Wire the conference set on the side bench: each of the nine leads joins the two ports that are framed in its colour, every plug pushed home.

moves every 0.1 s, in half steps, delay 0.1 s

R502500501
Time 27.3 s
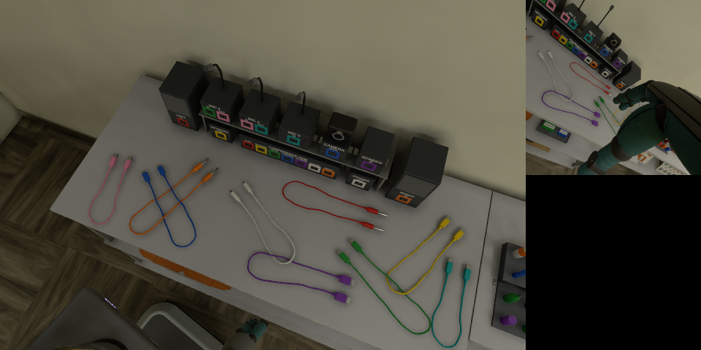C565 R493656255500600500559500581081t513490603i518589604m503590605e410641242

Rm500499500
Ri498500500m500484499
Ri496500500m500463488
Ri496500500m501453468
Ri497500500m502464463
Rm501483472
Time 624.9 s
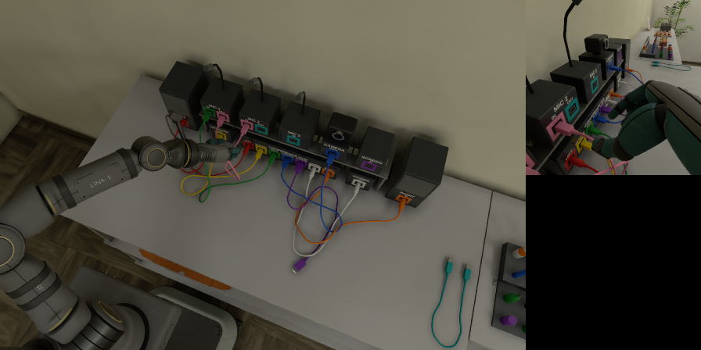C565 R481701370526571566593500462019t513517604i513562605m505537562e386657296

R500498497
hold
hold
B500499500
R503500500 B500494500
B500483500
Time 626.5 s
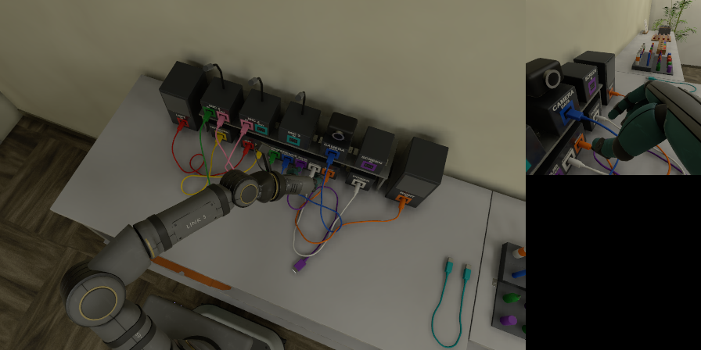C565 R534700349527571566593500462019t513517604i513562605m505537562e439657275

B500459500
B500471500
B501483500
hold
hold
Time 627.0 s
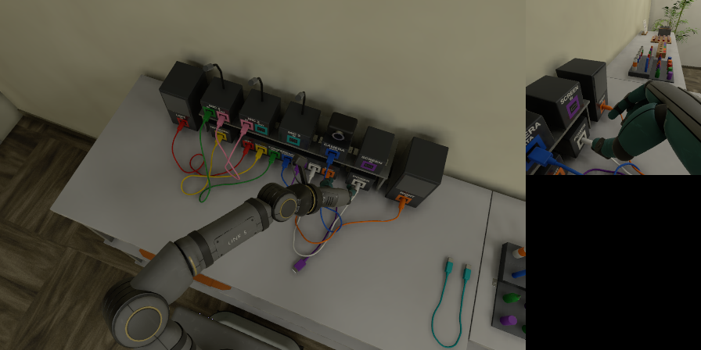C565 R547701344526571566593501462019t513517604i513562605m505537562e452657270

hold
hold
hold
R513506490
R527514480
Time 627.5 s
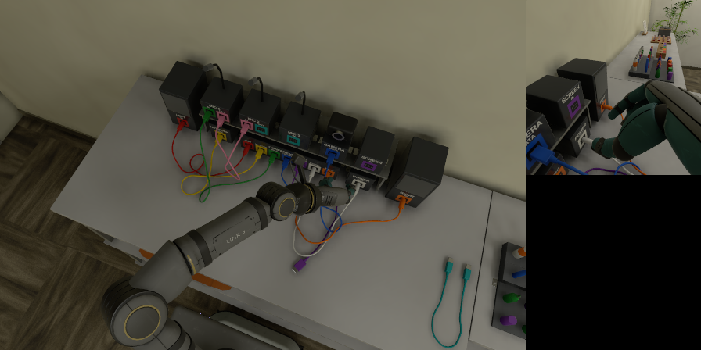C565 R547701344527571565593500462019t513517604i513562605m505537562e452657270

R553526460
R574538445500502500500
R588546431
R595550427
R596550425500502500500
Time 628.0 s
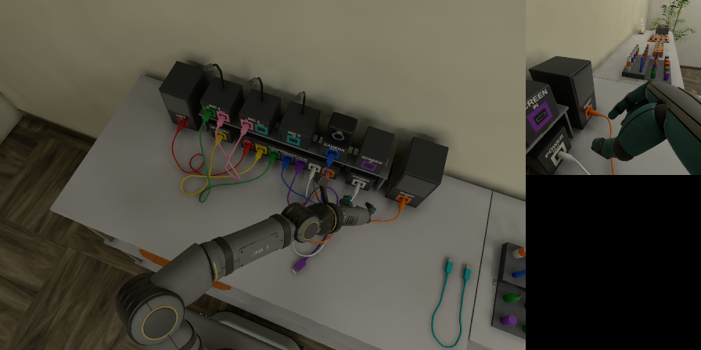C565 R563709332527571565592500461019t513517604i513562605m505537562e462652271

R596550425
R598550424500504500500
R598550424
R598550424
R597550423500502500500
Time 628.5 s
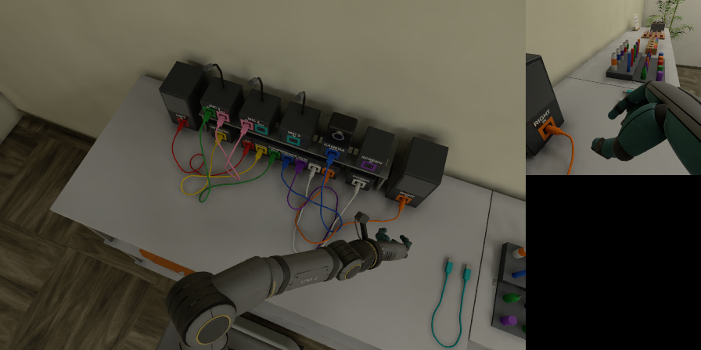C565 R584721315528571565592500460019t513517604i513562605m505537562e484649269

R599548421
R597548423500504500500
R595548424
R589546429e589528476
R571536442
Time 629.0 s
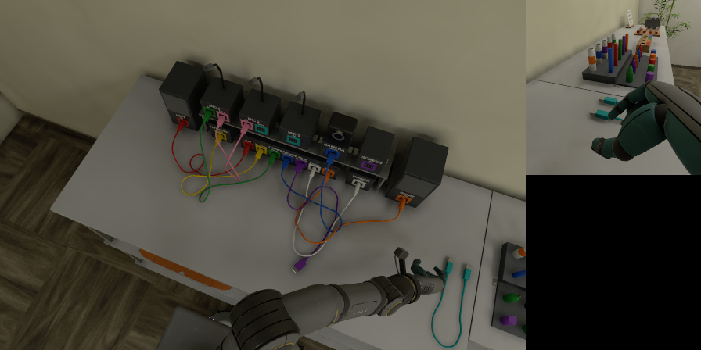C565 R606732299529571564591500458019t513517604i513562605m505537562e507652263

R549526458
R526514478500502500500
hold
hold
hold
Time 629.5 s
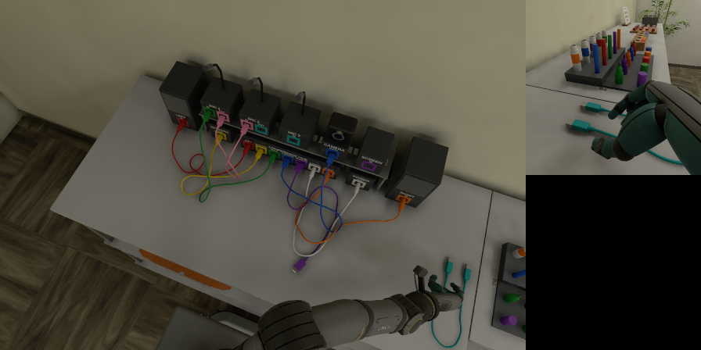C565 R612735293530571564591500457019t513517604i513562605m505537562e514655261

hold
hold
R498500501
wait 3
R511506512500498500500t500503500i500499500
R525514524t500504500i500497500
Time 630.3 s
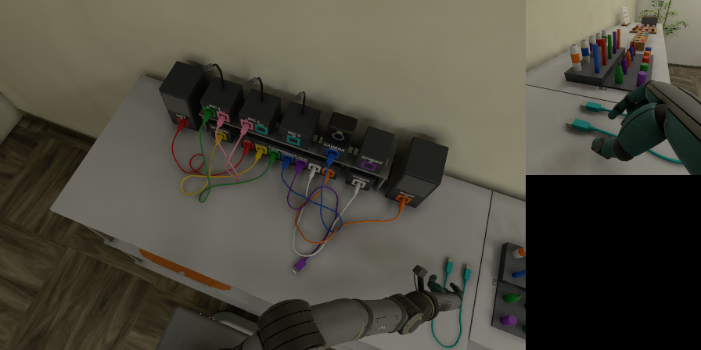C565 R612735294530571564591500458019t513518604i513562605m505537562e514655261

R543526540500496500500
R550532547500496500500t499500500i500501500
R542538539500496500500t500504500i500497500m500500499
R526536521t500500501i500499500m499500500
R510530510502498499500t500502500
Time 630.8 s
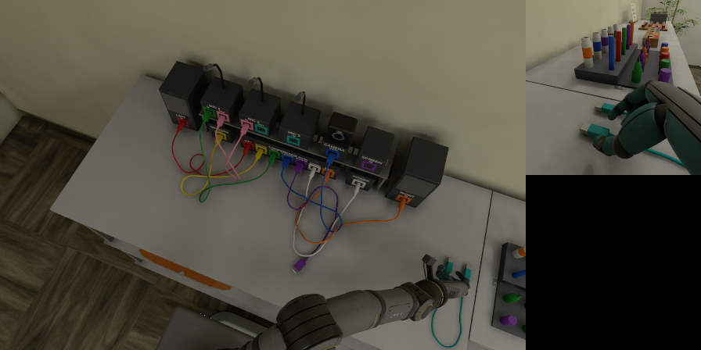C565 R621743302528571565592501460013t513522604i513559605m505537562e522664265

R504518502t500507498i500493499m500500499
R500510500t500499500i500499501m500500501
hold
Rm500500501
Ri499501500
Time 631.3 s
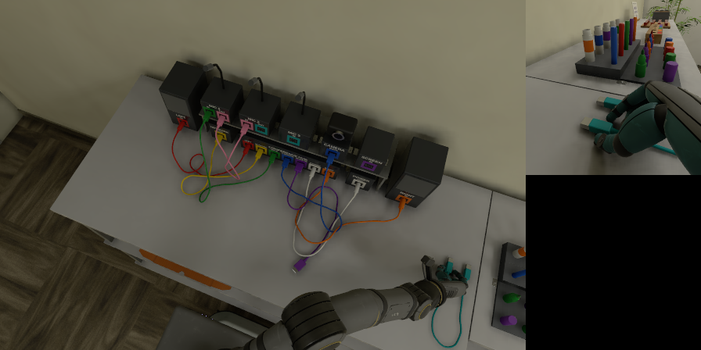C565 R621745302528571565592500461013t513522605i513557606m505537562e524666265

Rt499502500i499496499
Rt500505500i500493500
Ri500494500
Rt500505500i501494500
Rt500505500i501493500
Rt499503500i500495500
